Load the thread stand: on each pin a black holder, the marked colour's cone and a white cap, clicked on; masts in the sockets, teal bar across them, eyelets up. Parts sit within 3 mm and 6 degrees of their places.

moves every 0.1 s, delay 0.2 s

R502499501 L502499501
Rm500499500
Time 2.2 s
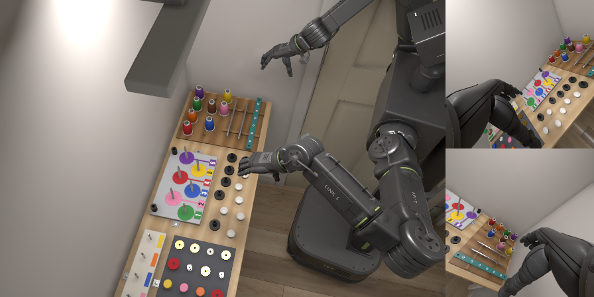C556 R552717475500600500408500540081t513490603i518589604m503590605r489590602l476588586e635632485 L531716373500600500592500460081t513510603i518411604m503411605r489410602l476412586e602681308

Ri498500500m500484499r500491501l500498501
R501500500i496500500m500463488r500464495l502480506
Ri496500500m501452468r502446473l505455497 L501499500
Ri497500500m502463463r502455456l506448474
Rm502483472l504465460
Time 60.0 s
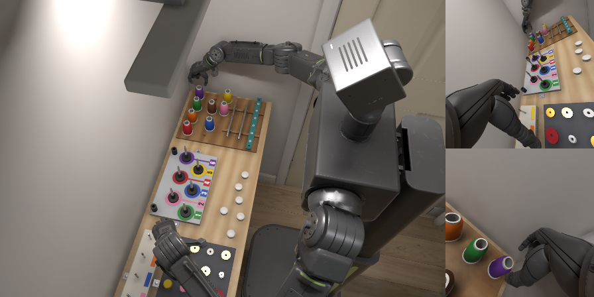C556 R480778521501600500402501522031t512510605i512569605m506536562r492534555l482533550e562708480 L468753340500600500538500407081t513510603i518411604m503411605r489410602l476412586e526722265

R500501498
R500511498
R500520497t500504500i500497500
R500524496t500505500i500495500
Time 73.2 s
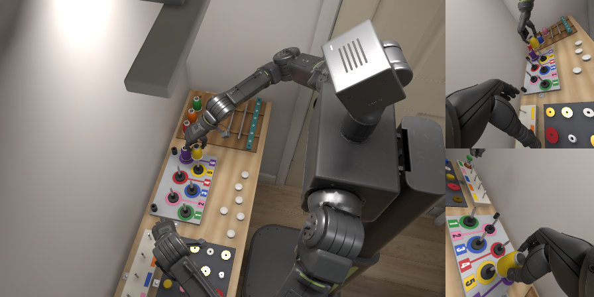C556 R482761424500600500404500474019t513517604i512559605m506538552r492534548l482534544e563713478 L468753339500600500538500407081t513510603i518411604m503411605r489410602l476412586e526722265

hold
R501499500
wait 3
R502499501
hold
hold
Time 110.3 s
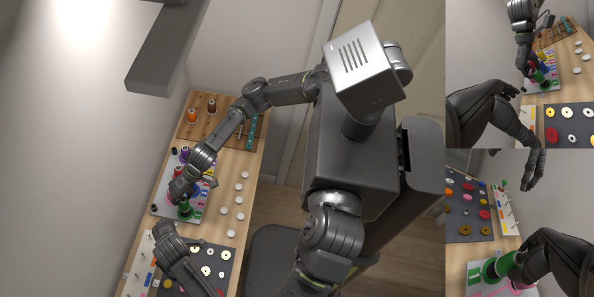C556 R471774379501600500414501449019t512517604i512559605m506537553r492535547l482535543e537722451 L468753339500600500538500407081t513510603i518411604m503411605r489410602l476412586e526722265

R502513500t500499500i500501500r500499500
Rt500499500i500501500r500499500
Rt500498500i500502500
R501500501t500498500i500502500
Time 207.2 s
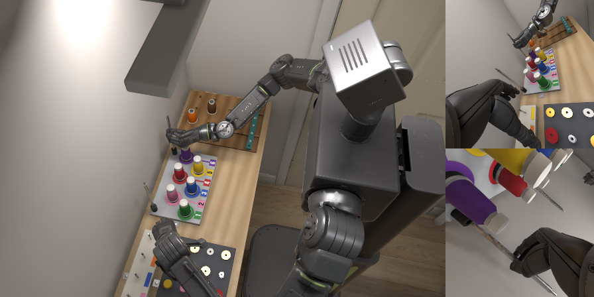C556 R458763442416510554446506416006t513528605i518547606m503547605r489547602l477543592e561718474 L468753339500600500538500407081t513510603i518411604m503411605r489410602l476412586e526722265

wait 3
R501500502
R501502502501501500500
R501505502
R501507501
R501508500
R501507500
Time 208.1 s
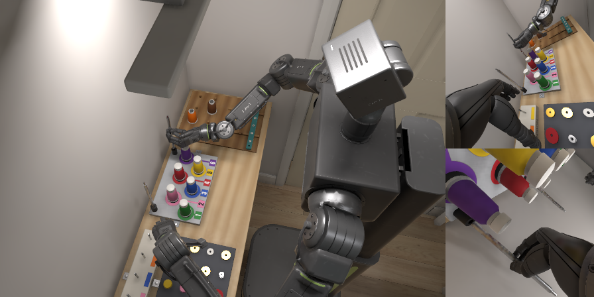C556 R458763443417509555446507416006t513528605i518547606m503547605r489547602l477543592e561718473 L468753339500600500538500407081t513510603i518411604m503411605r489410602l476412586e526722265

hold
R501503500
hold
hold
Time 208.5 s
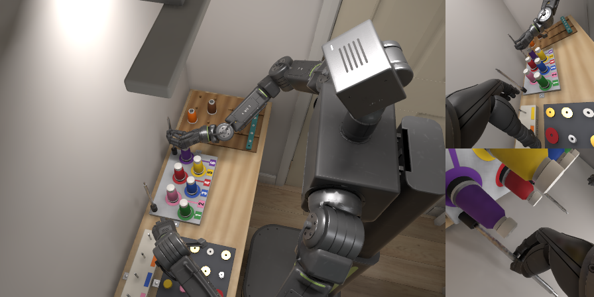C556 R458766443417509555445507416006t512528605i518547606m503547605r489547602l477543592e561719472 L468753339500600500538500407081t513510603i518411604m503411605r489410602l476412586e526722265

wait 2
Rt501503499i500498499
R502499499t500501500i500501500
Rt500499500m500501500r500501500l500501500
R504498498t500498500i500502500m500502500r500502500l500502500
R509493494t500498500i500502500m500503500r500503500
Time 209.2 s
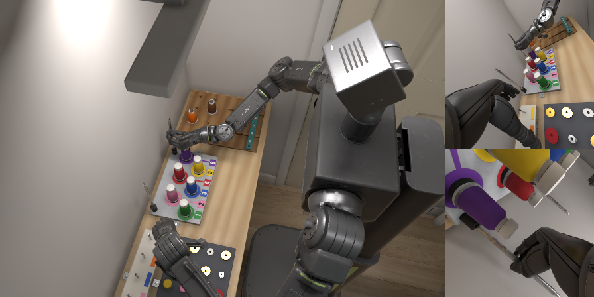C556 R458766443417509555446507416006t512528605i518547606m503546605r489547602l476543592e561719472 L468753339500600500538500407081t513510603i518411604m503411605r489410602l476412586e526722265

R515486491499500500500t500497500i500503500m500504500r500504500l500504500
R516480490494499497500t501493500i500510500m500509500r500509500l500512500
R514476491488499493500t501492499i500511499m500510500r500509500l500516500
R510474491483499490500t501495499r500509500l500513500
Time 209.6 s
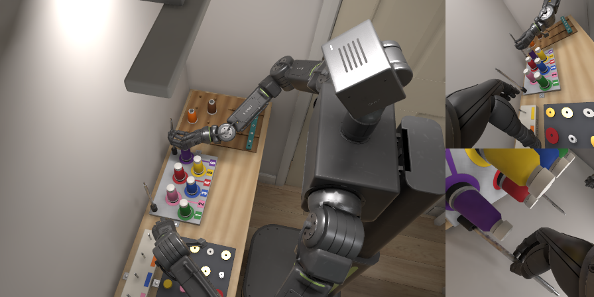C556 R461764441417509555446507416011t511526605i518549606m503549605r489549602l476545592e563719473 L468753339500600500538500407081t513510603i518411604m503411605r489410602l476412586e526722265

R508473493480499488500t500498500i500504500l501508500
R506473494479499487500m500502500
R505473495479499487500
R504473495479499487500
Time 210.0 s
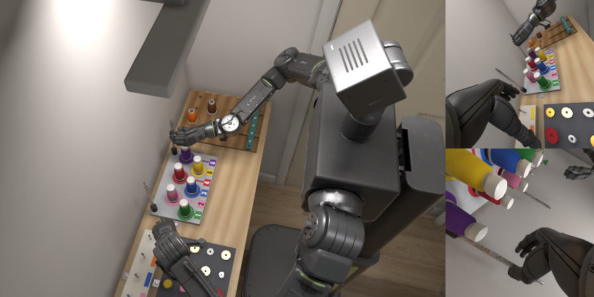C556 R465757438418527551447498416028t512519604i518560605m503559605r489559602l476560592e565713478 L468753339500600500538500407081t513510603i518411604m503411605r489410602l476412586e526722265

R504473495479499488500e498471513
R504473495478499488500
R504473496478498487500
R502474496478498487500
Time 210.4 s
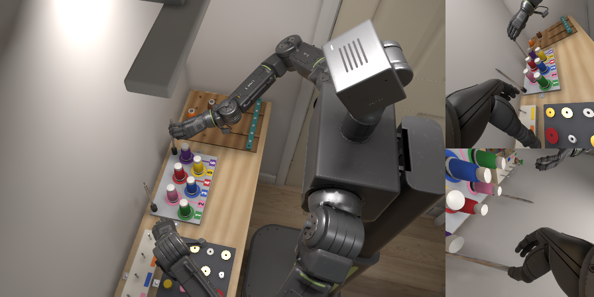C556 R466749436424551540446485417028t512519605i518560606m503560605r489560602l477562592e566704483 L468753339500600500538500407081t513510603i518411604m503411605r489410602l476412586e526722265

R500476497479499487500
R498479497479499487500
R496481498479499487500
R493484499479499487500
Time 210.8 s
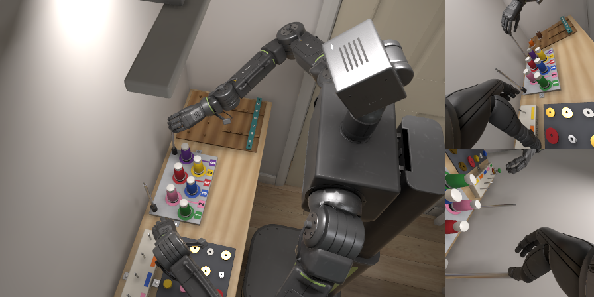C556 R467741434432570524444472422028t512519605i518560606m503560605r489560602l477562592e565694487 L468753339500600500538500407081t513510603i518411604m503411605r489410602l476412586e526722265

R491487500479499487500
R489490501478499487500
R486493501478499487500
R482496503478499487500
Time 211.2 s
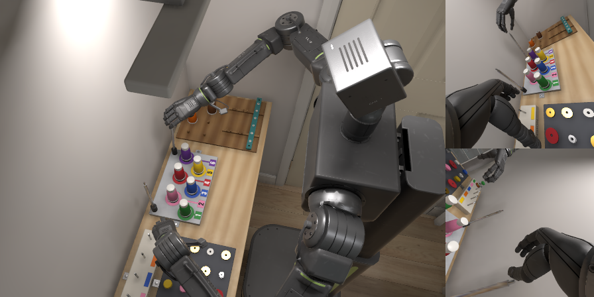C556 R465736433444583504440463429028t512519605i518560606m503560605r489560602l477562592e562685488 L468753339500600500538500407081t513510603i518411604m503411605r489410602l476412586e526722265

R479497506480500488500e455445479
R481497509484501490500e464458479
R487498507488501492500e475475483
R494499503493500495500e484489489
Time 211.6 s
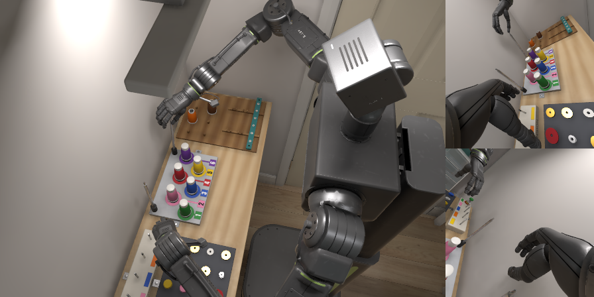C556 R459735432457588480435454439028t512519605i518560606m503560605r489560602l477562592e550669484 L468753339500600500538500407081t513510603i518411604m503411605r489410602l476412586e526722265

hold
hold
hold
hold
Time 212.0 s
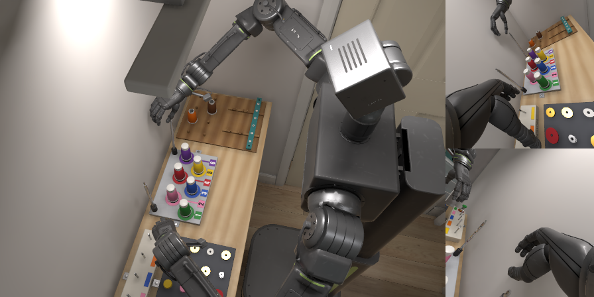C556 R456734434463588470432453444028t512519605i518560606m503560605r489560602l477562592e543663480 L468753339500600500538500407081t513510603i518411604m503411605r489410602l476412586e526722265

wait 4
R502500499
hold
hold
hold
R507500496
R511503494e509511507
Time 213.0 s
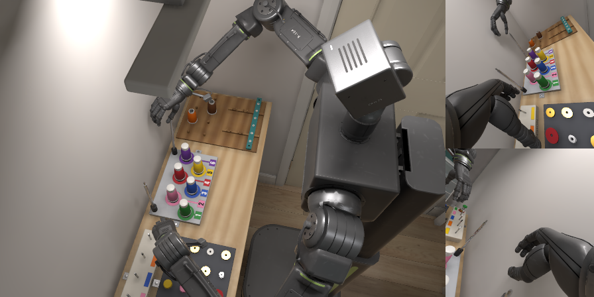C556 R456735434463588470432453444028t512519605i518560606m503560605r489560602l477562592e543663480 L468753339500600500538500407081t513510603i518411604m503411605r489410602l476412586e526722265

R511513494e510521508
R507526497e504530505
R503540500
R501548500
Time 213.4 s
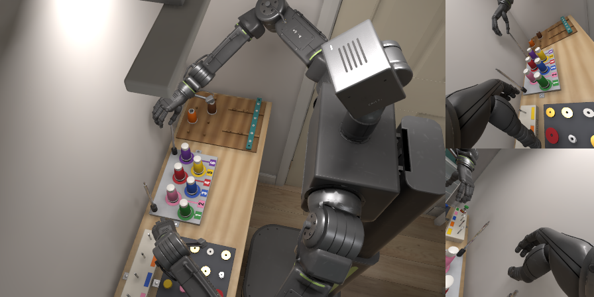C556 R459736432463588470432453444028t512519605i518560606m503560605r489560602l477562592e546666482 L468753339500600500538500407081t513510603i518411604m503411605r489410602l476412586e526722265

R501544500
R501536500
R500528501
R498526502
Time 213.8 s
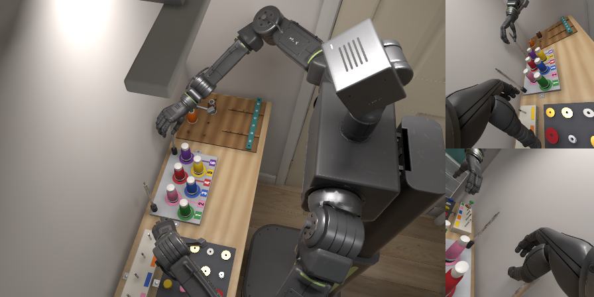C556 R459751432464588470432453444028t512519605i518560606m503560605r489560602l477562592e544678481 L468753340500600500538500407081t513510603i518411604m503411605r489410602l476412586e526722265

R494525504
R493526504
R494524504
R496520502
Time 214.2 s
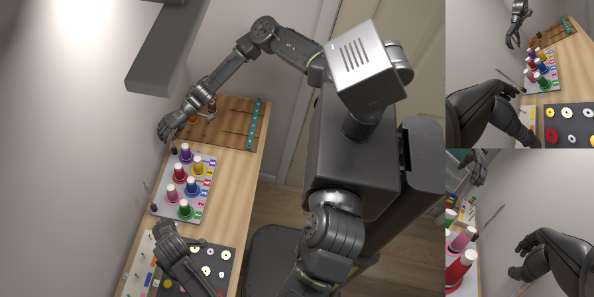C556 R458759433463588471432453444028t512519605i518560606m503560605r489560602l477562592e542685479 L469753339500600500538500407081t513510603i518411604m503411605r489410602l476412586e526722265

R500515502
R501515501
hold
hold
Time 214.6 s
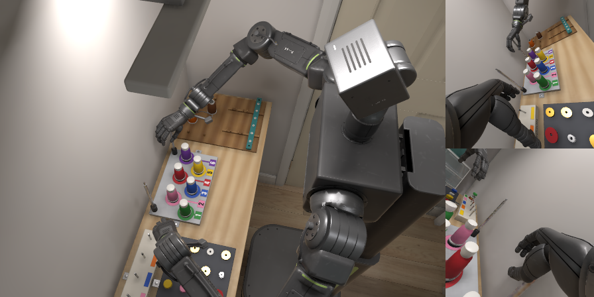C556 R456763433463588472432453443028t512519605i518560606m503560605r489560602l477562592e540687477 L469753339500600500538500407081t513510603i518411604m503411605r489410602l476412586e526722265

R501505501
R501494501
R500474501
R500453500
